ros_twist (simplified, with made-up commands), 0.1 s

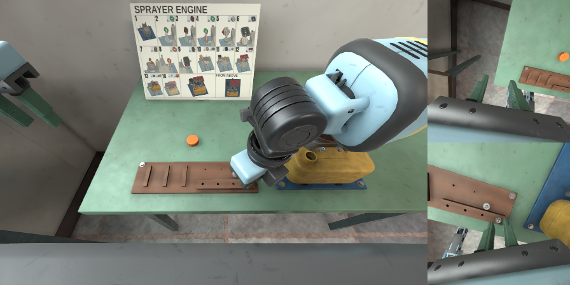R 355 -89 47, 0 0 -100, 50 -86 0, 19. L 413 320 188, 0 0 -100, 0 -100 0, 44. Base. Head 0 54. Camera 212 0 397, 58 0 -81, 0 -100 0

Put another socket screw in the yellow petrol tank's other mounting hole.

right_twist: {linear: {x: -0.001, y: -0.001, z: -0.032}, angular: {x: 0.04, y: 0.02, z: 0.06}}
right_gripper: {position: 0.019}
left_twist: {linear: {x: 0.000, y: 0.000, z: 0.000}, angular: {x: 0.00, y: 0.00, z: 0.00}}
left_gripper: {position: 0.044}
cmd_vel: {linear: {x: 0.000, y: 0.000}, angular: {z: 0.00}}
head: {pan: 0.00, tilt: 0.00}
